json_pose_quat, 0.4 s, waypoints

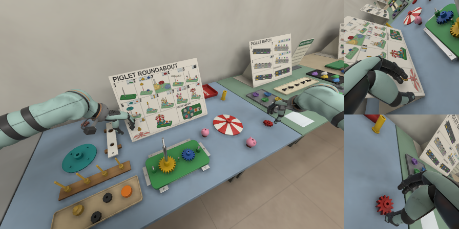R 729 -354 50, 0 0 -100, 100 -1 0, 50, tips 12 8 105, 20 71 105, 6 71 105. L 520 281 95, 0 -1 -100, -76 65 0, 28, tips 12 -19 104, 20 -60 105, 6 -59 105. Base. Head 11 26. Camera 229 17 469, 73 17 -67, 18 -98 -5
{"right": {"position": [0.729, -0.354, 0.050], "rotation": [0.000, -0.711, -0.703, -0.002], "gripper": 0.050, "thumb": [0.012, 0.008, 0.105], "index": [0.020, 0.071, 0.105], "middle": [0.006, 0.071, 0.105]}, "left": {"position": [0.520, 0.281, 0.095], "rotation": [0.004, 0.420, -0.908, 0.004], "gripper": 0.028, "thumb": [0.012, -0.019, 0.104], "index": [0.020, -0.060, 0.105], "middle": [0.006, -0.059, 0.105]}, "base": [0.000, 0.000, 0.000], "head": [0.189, 0.457]}

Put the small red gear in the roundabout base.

{"right": {"position": [0.731, -0.352, 0.027], "rotation": [0.001, -0.711, -0.703, -0.002], "gripper": 0.051, "thumb": [0.012, 0.007, 0.105], "middle": [0.005, 0.071, 0.105]}, "left": {"position": [0.520, 0.281, 0.094]}}
